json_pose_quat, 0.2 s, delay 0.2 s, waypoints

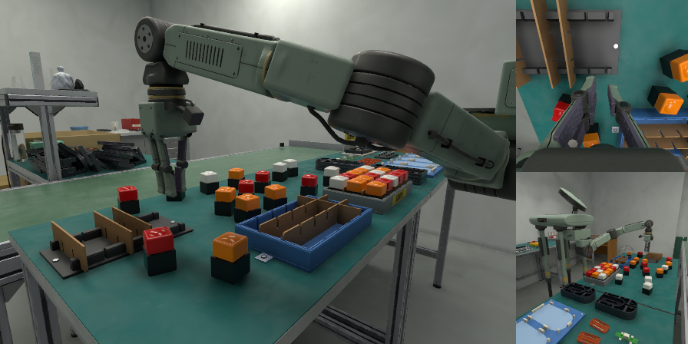R 659 399 105, -1 -1 -100, 2 -100 1, 17. Base. Camera 189 689 241, 65 -73 -21, -74 -67 0
{"arm": {"position": [0.659, 0.399, 0.105], "rotation": [0.006, 1.000, 0.010, -0.004], "gripper": 0.017}, "base": [0.000, 0.000, 0.000]}

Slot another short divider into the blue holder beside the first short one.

{"arm": {"position": [0.699, 0.459, 0.077], "rotation": [0.001, 1.000, 0.010, 0.000]}}
